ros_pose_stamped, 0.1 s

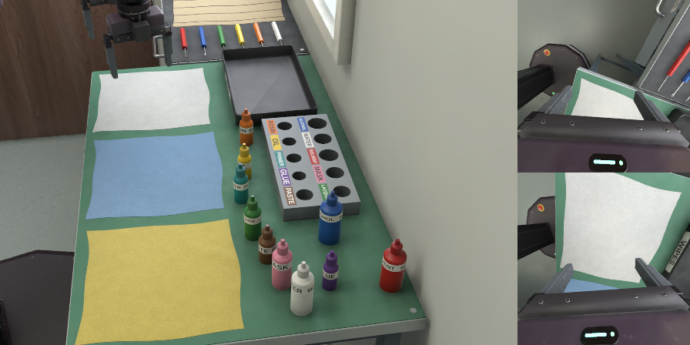R 380 -4 907, 0 0 -100, 100 0 0, 110. L 380 197 907, 0 0 -100, 100 0 0, 110. Base. Camera 75 -1260 1610, 33 71 -62, 91 -42 -1
right_pose: {position: {x: 0.3798, y: -0.0038, z: 0.9069}, orientation: {x: 0.707, y: 0.708, z: 0.000, w: 0.000}}
right_gripper: {position: 0.1100}
left_pose: {position: {x: 0.3804, y: 0.1972, z: 0.9069}, orientation: {x: 0.708, y: 0.706, z: -0.001, w: 0.000}}
left_gripper: {position: 0.1100}
base: {forward: 0.0000, left: 0.0000, turn_left: 0.000}

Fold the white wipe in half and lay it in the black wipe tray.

right_pose: {position: {x: 0.3804, y: -0.0030, z: 0.9065}, orientation: {x: 0.707, y: 0.707, z: -0.001, w: 0.000}}
left_pose: {position: {x: 0.3811, y: 0.1978, z: 0.9064}, orientation: {x: 0.708, y: 0.706, z: -0.001, w: -0.001}}
base: {forward: 0.0006, left: 0.0145, turn_left: -0.097}
